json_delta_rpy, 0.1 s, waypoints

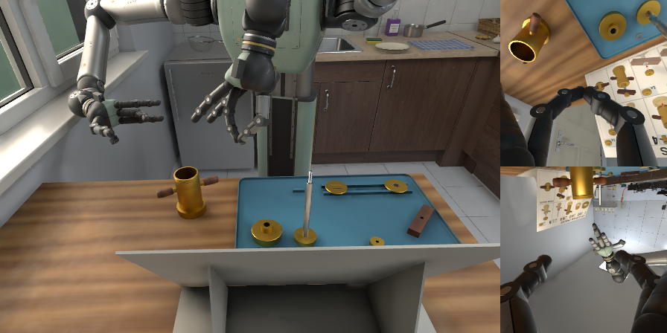R 480 -254 169, 34 94 0, -94 34 0, 80, tips 0 -50 145, 23 102 129, 0 48 147, -23 102 129. L 552 81 229, 36 -12 -92, 29 96 -1, 0, tips 0 7 144, 23 -98 133, 0 -4 145, -23 -98 133. Base. Camera 1038 292 505, -78 -31 -55, -35 94 -3

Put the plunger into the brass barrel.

{"right": {"position": {"x": -0.5, "y": 0.6, "z": 0.2}, "rotation": {"roll": -0.1, "pitch": 0.0, "yaw": 0.0}, "grip": 0.64, "thumb": {"thumb_x": 0.0, "thumb_y": 0.1, "thumb_z": 0.0}, "index": {"index_x": 0.0, "index_y": -0.8, "index_z": 0.9}, "middle": {"middle_x": 0.0, "middle_y": -0.3, "middle_z": -0.1}, "ring": {"ring_x": 0.0, "ring_y": -0.8, "ring_z": 0.9}}, "left": {"position": {"x": 0.2, "y": 1.4, "z": -0.2}, "rotation": {"roll": -0.4, "pitch": 0.0, "yaw": 0.8}, "thumb": {"thumb_x": 0.0, "thumb_y": -6.4, "thumb_z": -3.5}, "index": {"index_x": 0.0, "index_y": 5.9, "index_z": 4.9}, "middle": {"middle_x": 0.0, "middle_y": 10.0, "middle_z": -5.5}, "ring": {"ring_x": 0.0, "ring_y": 6.4, "ring_z": 4.9}}, "base": {"forward": 0.1, "left": -0.1, "turn_left": 0.0}}
